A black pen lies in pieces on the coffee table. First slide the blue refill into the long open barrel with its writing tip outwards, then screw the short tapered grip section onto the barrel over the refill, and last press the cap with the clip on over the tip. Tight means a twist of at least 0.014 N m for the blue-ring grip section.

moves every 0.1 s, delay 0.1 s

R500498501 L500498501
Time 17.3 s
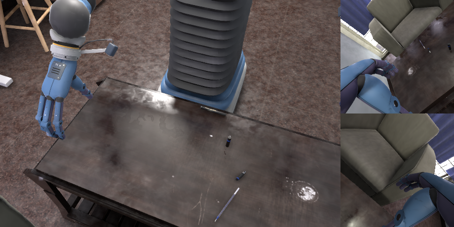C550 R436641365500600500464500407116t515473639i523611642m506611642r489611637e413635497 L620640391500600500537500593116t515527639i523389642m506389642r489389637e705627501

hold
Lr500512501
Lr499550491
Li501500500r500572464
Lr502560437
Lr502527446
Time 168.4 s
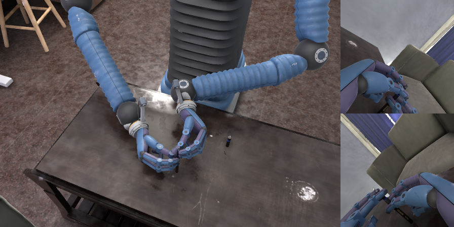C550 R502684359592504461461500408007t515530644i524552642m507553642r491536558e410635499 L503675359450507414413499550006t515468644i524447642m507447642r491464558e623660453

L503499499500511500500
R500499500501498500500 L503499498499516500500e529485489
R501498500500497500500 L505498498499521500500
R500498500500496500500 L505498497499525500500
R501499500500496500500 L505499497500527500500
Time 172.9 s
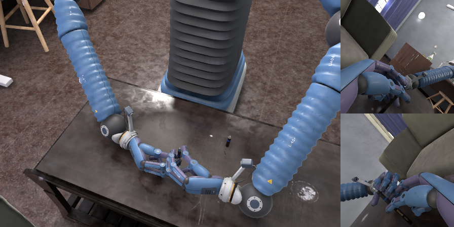C550 R502684358599504491491502400007t515530644i524552643m506552642r491536558e411612477 L504675358451507587587503549021t515476645i524441643m507441642r491468568e608600401

L502497502501486499500e529497502
L504497503501479499500r500500501
L504497504501474500500
L505498505502472499500
L504498506502471499500e552517523
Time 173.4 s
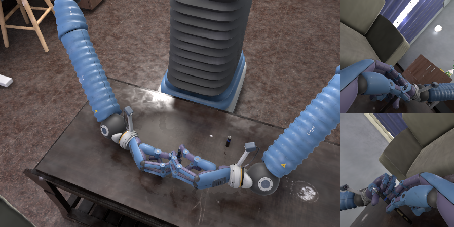C550 R502684358599505491491502400007t515530644i524552643m506552642r491536558e411612477 L504675358425506566566501575020t515476645i524441643m507441642r491468570e628598403

L503498506501471500500e547526528
L503498506500472500500e540533532
R499499501 L503499507501474499500e531536532
R499498501 L501498506501477500500e522536532
L500499506500479500500e513539532
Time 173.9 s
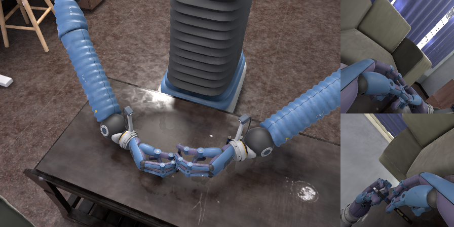C550 R502684358599505491491502400007t515530644i524552643m506552642r491536558e411612477 L505674358403506524524499597020t515476645i524440643m507441642r491468570e652610418

L500499506500480500500e509541534
L500498506500480500500e504537530
L499499506500480500500e498530523
L499498505500478500500e493525517
L498498506500475500500
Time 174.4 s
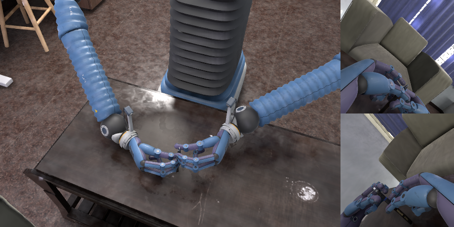C550 R502684359599505491491502400007t515530644i524552643m506552642r491536558e412612477 L505674359401507488488498599020t515476645i524440643m507441642r491468570e658628433

L497499507500472500500
L496499506500470500500
L495499507501470499500
L495499507501470499500e458533513
L494498506500470500500e452532513
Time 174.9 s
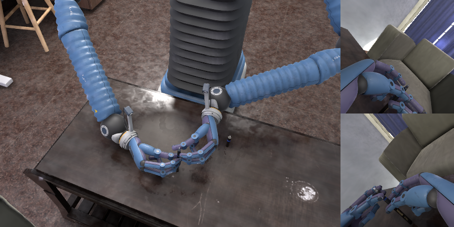C550 R502684359599504491491502400007t515530644i524552643m506552642r491536558e412612477 L505675359419509442442497581020t515476645i524440643m507441642r491468570e648642441

L493498505499470500500e446532513
L494497504499472500500e446528513
L494497504500476500500e450522511
L495497502500481500500
L496497502499487500500
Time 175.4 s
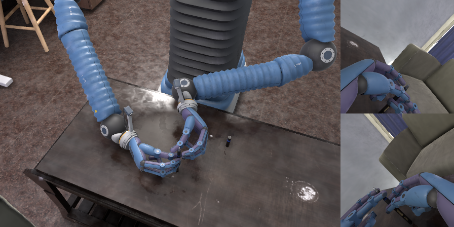C550 R502684359599504491491502400007t515530644i524552643m506552642r491536558e412612477 L504675359454510412411497546020t515476645i524440643m507441642r491468570e625656447

L498498502499493500500
L499497501499497500500
hold
R501499500
hold
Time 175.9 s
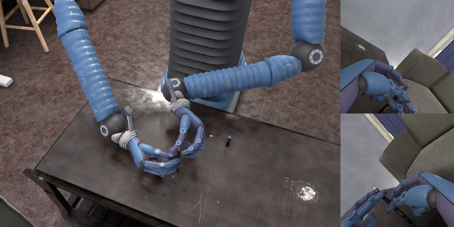C550 R502684359599504491491502400007t515530644i524552643m506552642r491536558e412612477 L504675360462509408407498538020t515476645i524440643m507441642r491468570e617659449

Lt500499500i500503500m500502500
R500498501 L500498499t500496500i500506500m500505500
L500498499501500499500i500507500m500505500
Lt500496500i499507500m500506500
Lt500496499i499507499m500506499
